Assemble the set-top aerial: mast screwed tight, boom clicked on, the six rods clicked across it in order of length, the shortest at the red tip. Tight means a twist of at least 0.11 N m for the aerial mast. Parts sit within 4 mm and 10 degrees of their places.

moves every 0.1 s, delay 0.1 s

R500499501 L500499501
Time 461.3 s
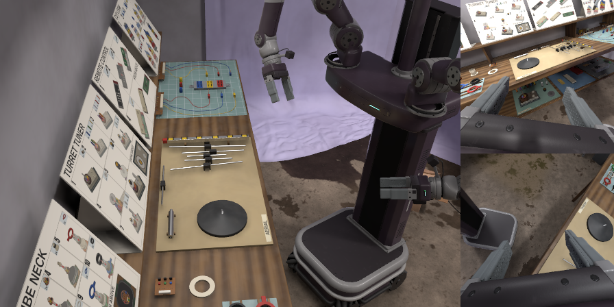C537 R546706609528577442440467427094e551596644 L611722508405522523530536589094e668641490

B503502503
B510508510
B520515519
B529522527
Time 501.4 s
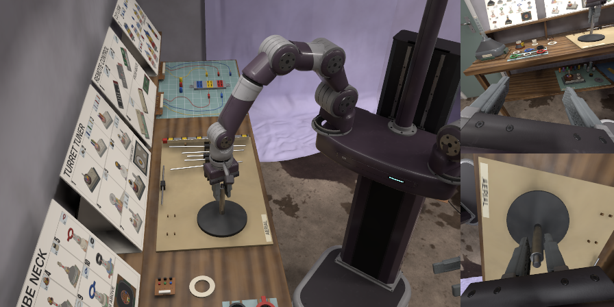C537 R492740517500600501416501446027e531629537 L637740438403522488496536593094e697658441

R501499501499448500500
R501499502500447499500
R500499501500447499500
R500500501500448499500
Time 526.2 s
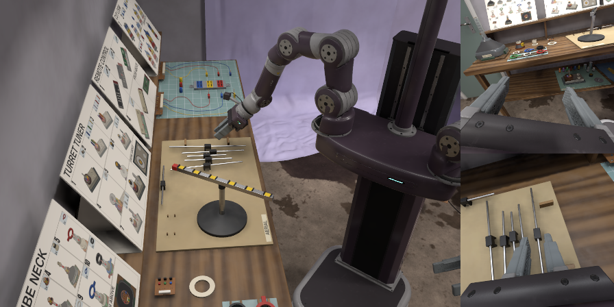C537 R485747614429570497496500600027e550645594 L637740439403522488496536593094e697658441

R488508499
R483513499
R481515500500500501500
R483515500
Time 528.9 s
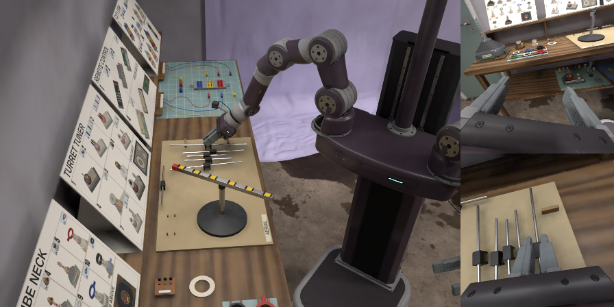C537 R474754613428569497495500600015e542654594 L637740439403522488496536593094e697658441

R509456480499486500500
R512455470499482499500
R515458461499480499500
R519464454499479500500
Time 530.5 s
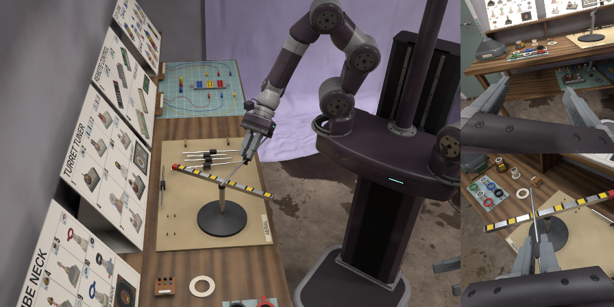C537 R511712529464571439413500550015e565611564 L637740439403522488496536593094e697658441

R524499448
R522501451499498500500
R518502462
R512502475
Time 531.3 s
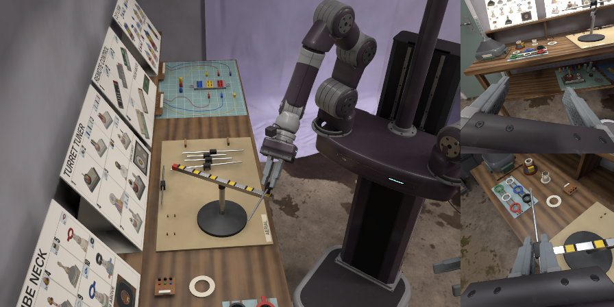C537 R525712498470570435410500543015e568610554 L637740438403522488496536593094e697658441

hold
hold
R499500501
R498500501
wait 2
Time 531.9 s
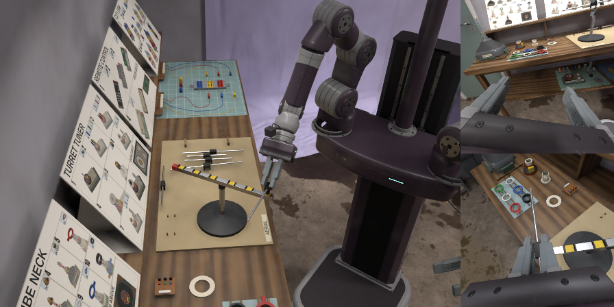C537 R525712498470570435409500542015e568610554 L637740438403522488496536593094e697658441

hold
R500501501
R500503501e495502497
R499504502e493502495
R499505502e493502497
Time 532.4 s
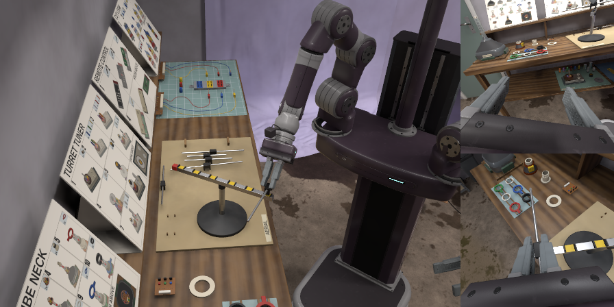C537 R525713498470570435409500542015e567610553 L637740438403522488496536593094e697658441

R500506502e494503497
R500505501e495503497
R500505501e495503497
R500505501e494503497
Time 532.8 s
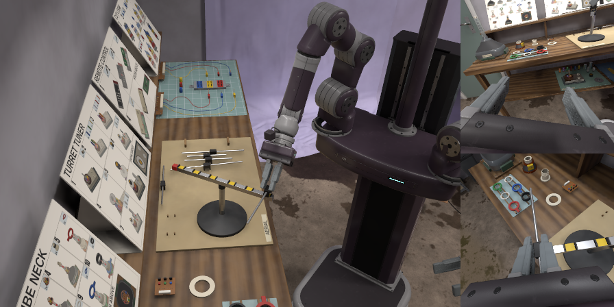C537 R525716498470570435409500543015e564611551 L637740438403522488496536593094e697658441

R500505501e494503497
R499505501e494503497
R499505501e494503497
R500504501e494503497
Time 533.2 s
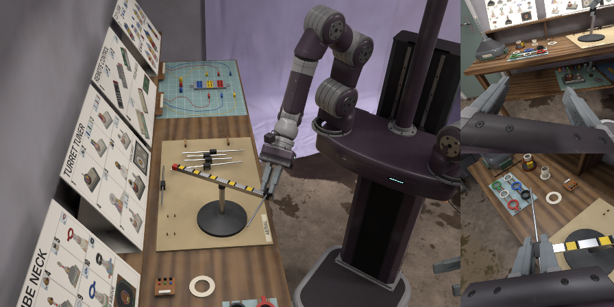C537 R525718498470570435409500542015e562613550 L637740438403522488496536593094e697658441

R500506501500500500500e493504496
R500508501e492505495
R500510501e492506495
R499499501500500499500e502499501
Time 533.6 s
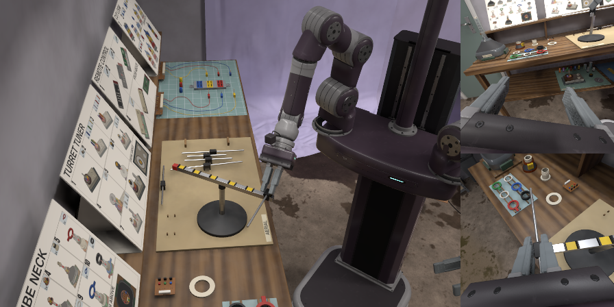C537 R525719498469569434409499542015e560613548 L637740439403522488496536593094e697659441

R499499501501500499500
hold
hold
hold
hold
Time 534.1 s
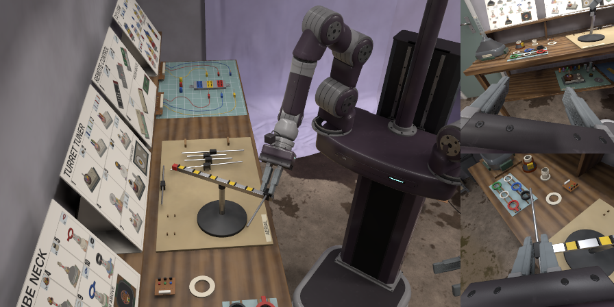C537 R525718498469569435409500542015e560613549 L637740439403522488496536593094e697659441

R500499501
R500497501
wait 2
R500499501
hold
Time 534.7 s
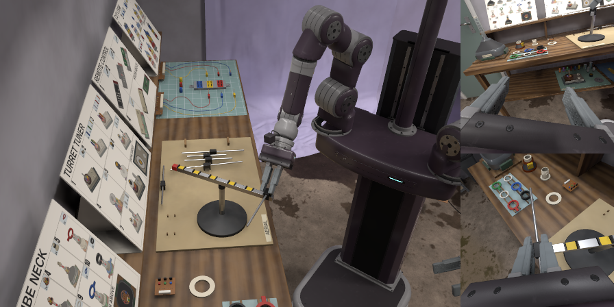C537 R525718498469569435409500542015e561613549 L637740438403522488496536593094e697658441

hold
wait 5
R500499501500500500514
hold
hold
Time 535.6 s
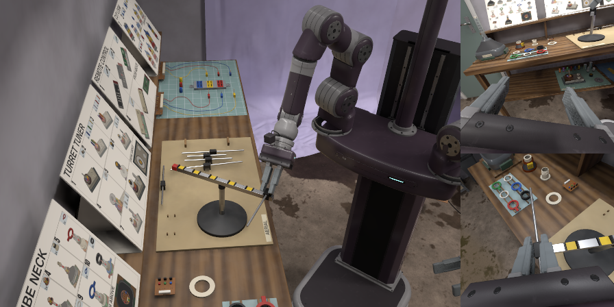C537 R525718498469569435409500543027e561613549 L637740438403522488496536593094e697658441

R500497503
R501491506
R499487516
R493487530
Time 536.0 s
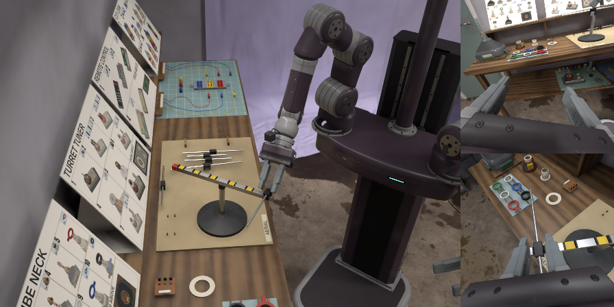C537 R525716499469569435409500542029e562611550 L637740438403522488496536593094e697658441

R485494544
R478503554500500499497
R474510558500503499500
R474514559500507500500
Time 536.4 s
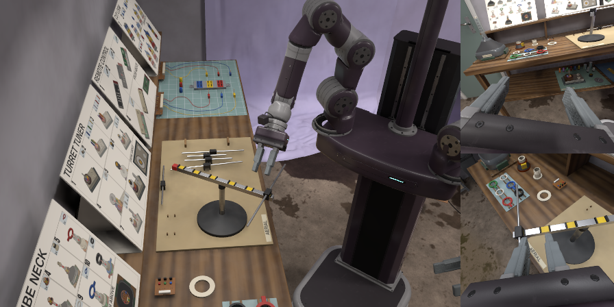C537 R519714518470569435409500542027e559608560 L637740438403522488496536593094e697659441

R475517558500512500500
R476519556501516500500
R475521555501519500500e478515533 Le500500501
R474523556501521500500e480518532
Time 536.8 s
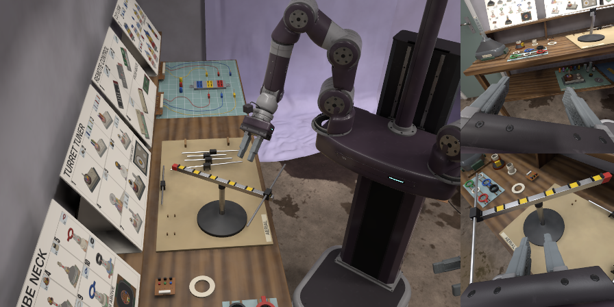C537 R508721543460569440417501556026e548614574 L637740439403522488496536593094e697659441

R472527558501523500500e484522532
R472530559501526500500
R471532556502528500500
R472534548502530500500
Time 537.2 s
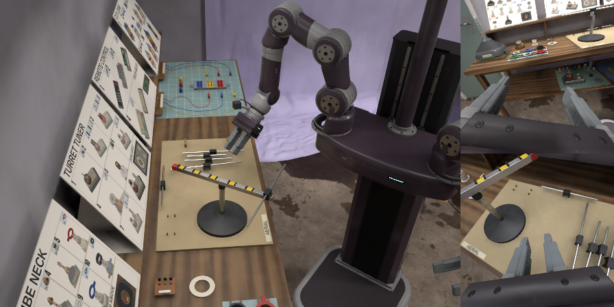C537 R496732568442569456440501580026e540625588 L637740439403522488496536593094e697658441

R477530535502527500500
R484523521502521499500
R492514511501514499500
R498505504501506500500
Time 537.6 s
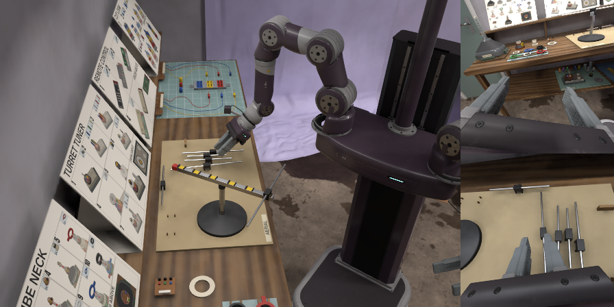C537 R486745584431570480474501596026e534636591 L637740439403522488496536593094e697658441

R500500502
hold
hold
hold
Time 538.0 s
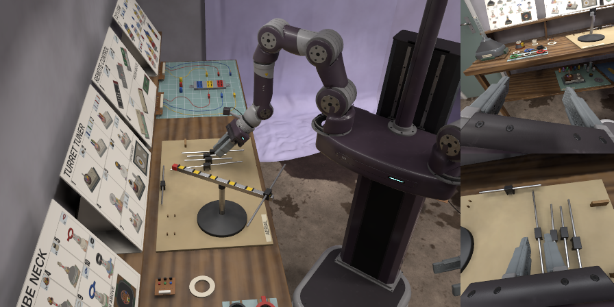C537 R485746585430570485479500598026e533638591 L637740439403522488496536593094e697658441

hold
R501500499
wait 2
R499500500
R495503499
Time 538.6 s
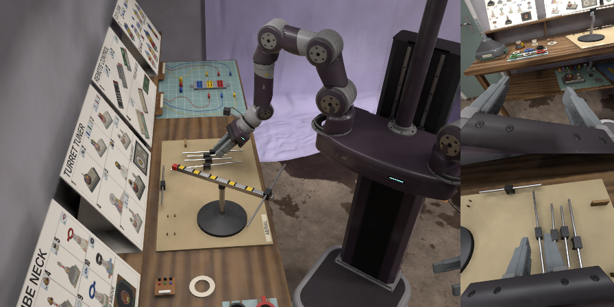C537 R486746585430570485479500598026e533638590 L637740439403522488496536593094e697658441

R490507498500501500500
R485511497
R482513497500501501500
R483515498
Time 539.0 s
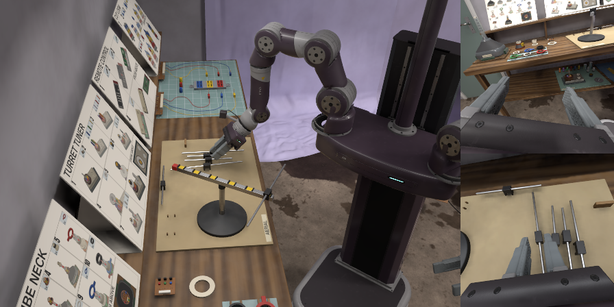C537 R481750584430570485480500598026e530641589 L637740439403522488496536593094e697658441

R485515498500501500500
R490511498
R494507499
R497503500
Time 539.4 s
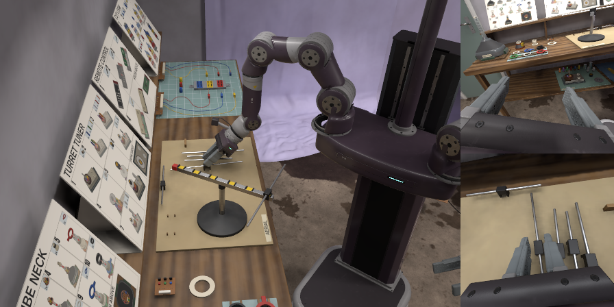C537 R475756583429569486481501598026e525648587 L637740439403522488496536593094e697658441

hold
hold
R501500500501500500474
hold
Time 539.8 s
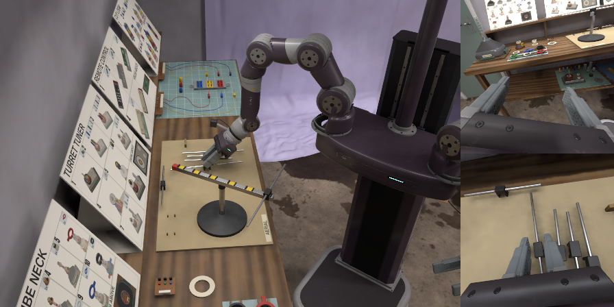C537 R474757582429569486481500598026e525649587 L637740439403522488496536593094e697658441

R500499500500500500500
hold
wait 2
R501494501
R503486501500499500500
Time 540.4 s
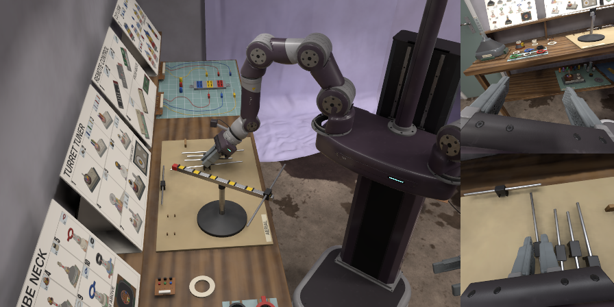C537 R474757582429569486481500598015e525648587 L637740439403522488496536593094e697658441

R508472499500496500500
R513460495500491500500
R520452489499485500500
R525449482499481500500
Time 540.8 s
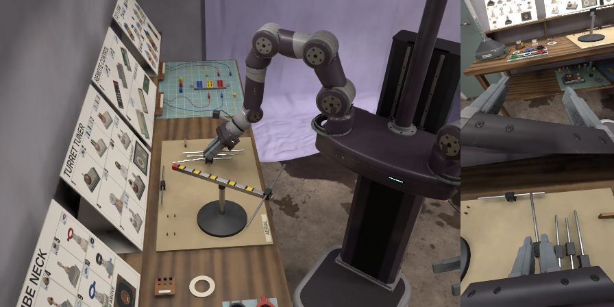C537 R477745582430570482474499597015e530637587 L637740439403522488496536593094e697658441

R528453473499479500500
R529458466499478499500
R529465459499477499500
R529472454499477499500
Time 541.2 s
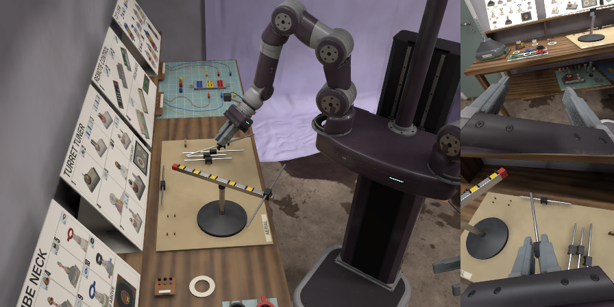C537 R489724571439570463447499585015e544618583 L637740439403522488496536593094e697658441

R528478452499478499500
R526482451498479499500
R524487448498479500500
R523491444499480500500
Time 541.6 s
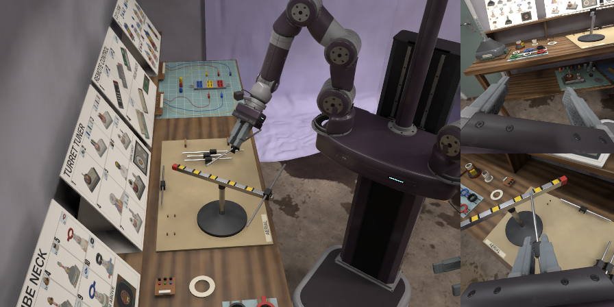C537 R502714550454570446423499564015e552609574 L637740439403522488496536593094e697658441

R520494443499484500500
R516496444499489499500
R510499444
R506501447499498500500
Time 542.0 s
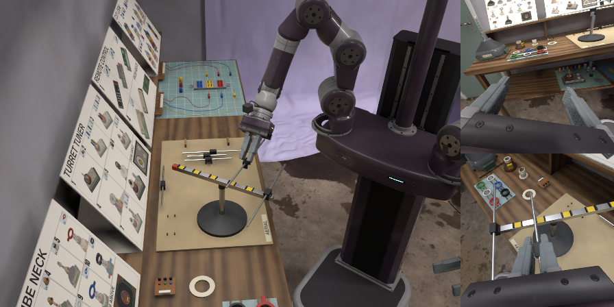C537 R510711524468571437410500545015e555607562 L637740439403522488496536593094e697658441

R503501459
R500501474
R500500488
R500500498
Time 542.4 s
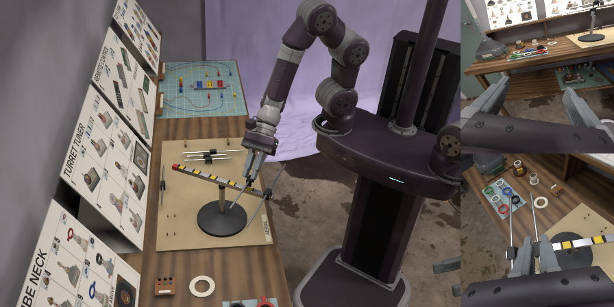C537 R512712506469570436410500543015e556609554 L637740438403522488496536593094e697658441

R500500501500500500500
hold
hold
R499502500
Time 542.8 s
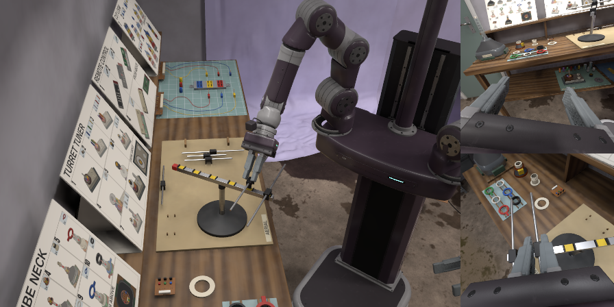C537 R512712505469570436410500543015e556609553 L637740438403522488496536593094e697658441

R499504501501500500500
R499505502e494502497
R499505502e494503497
R499505501e495504498
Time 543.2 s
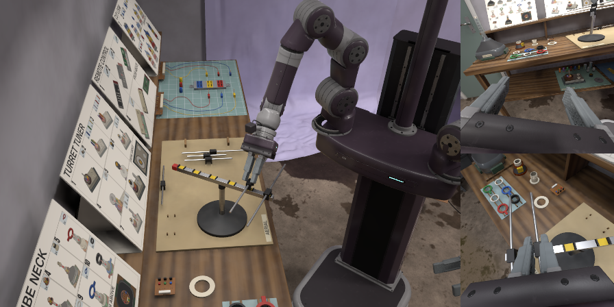C537 R512714505470571436410500543015e555609552 L637740438403522488496536593094e697658441

R500505501e496504498
R501505501e495503498
R500505501
R500505501
